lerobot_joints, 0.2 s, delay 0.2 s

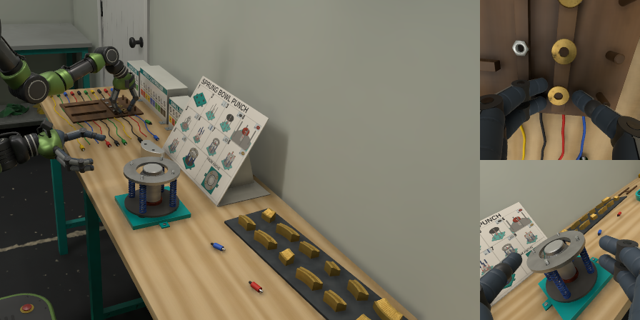R joints -59 -51 134 -106 -55 -148, 343 -224 187, 85 -53 -7, -52 -79 -33, 86, tips 0 -52 146, 12 51 146, -12 51 147. L joints 26 26 79 15 -68 156, 632 460 25, -1 0 -100, 100 5 -1, 27, tips 0 22 145, 12 -22 147, -12 -22 146. Torso joints 638. Base. Camera 64 -1441 783, 46 77 -44, 87 -48 9
{"right_j1.pos": -58.8, "right_j2.pos": -50.7, "right_j3.pos": 134.4, "right_j4.pos": -105.8, "right_j5.pos": -54.8, "right_j6.pos": -148.4, "right_grip.pos": 68, "right_thumb_x.pos": 0.0, "right_thumb_y.pos": -51.8, "right_thumb_z.pos": 145.5, "right_index_x.pos": 11.5, "right_index_y.pos": 50.6, "right_index_z.pos": 146.4, "right_middle_x.pos": -11.5, "right_middle_y.pos": 51.1, "right_middle_z.pos": 146.7, "left_j1.pos": 26.0, "left_j2.pos": 25.7, "left_j3.pos": 79.1, "left_j4.pos": 15.3, "left_j5.pos": -68.3, "left_j6.pos": 156.0, "left_grip.pos": 21, "left_thumb_x.pos": 0.0, "left_thumb_y.pos": 22.0, "left_thumb_z.pos": 145.3, "left_index_x.pos": 11.5, "left_index_y.pos": -21.9, "left_index_z.pos": 146.7, "left_middle_x.pos": -11.5, "left_middle_y.pos": -21.9, "left_middle_z.pos": 146.4, "t1.pos": 638.2, "forward.pos": 0.0, "left.pos": 0.0, "turn_left.pos": 0.0}

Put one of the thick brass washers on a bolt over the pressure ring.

{"right_j1.pos": -58.8, "right_j2.pos": -50.7, "right_j3.pos": 134.5, "right_j4.pos": -105.8, "right_j5.pos": -54.8, "right_j6.pos": -148.5, "right_grip.pos": 68, "right_thumb_x.pos": 0.0, "right_thumb_y.pos": -52.0, "right_thumb_z.pos": 145.5, "right_index_x.pos": 11.5, "right_index_y.pos": 51.0, "right_index_z.pos": 146.4, "right_middle_x.pos": -11.5, "right_middle_y.pos": 51.1, "right_middle_z.pos": 146.1, "left_j1.pos": 25.9, "left_j2.pos": 25.6, "left_j3.pos": 78.8, "left_j4.pos": 15.2, "left_j5.pos": -68.3, "left_j6.pos": 156.0, "left_grip.pos": 14, "left_thumb_x.pos": 0.0, "left_thumb_y.pos": 16.9, "left_thumb_z.pos": 144.8, "left_index_x.pos": 11.5, "left_index_y.pos": -15.9, "left_index_z.pos": 146.2, "left_middle_x.pos": -11.5, "left_middle_y.pos": -17.0, "left_middle_z.pos": 146.4, "t1.pos": 638.0, "forward.pos": 0.0, "left.pos": 0.0, "turn_left.pos": 0.0}
